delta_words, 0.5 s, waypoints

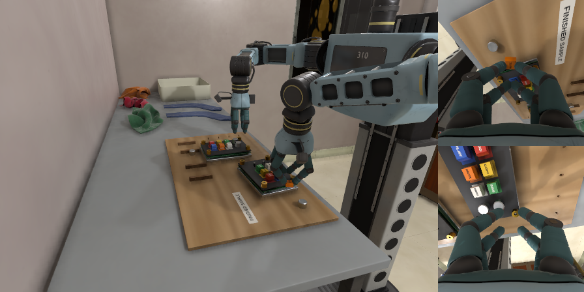R 75 312 901, 0 100 0, -7 0 100, 22, tips 18 -19 131, 19 19 132, -19 19 131, -19 -19 131. L 173 316 560, 2 98 21, -100 1 7, 12, tips 18 13 131, 19 -15 131, -19 -6 130, -19 7 130. Base. Camera 403, 0 39 92, 100 0 0

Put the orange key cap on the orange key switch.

R right 0 open 1t500500500i500500500m500500500r500500500 L right 8 up 5 away 36 tipaway 1 cw 69 close 12t500495499i500507497m500504498r500496498 B500500500
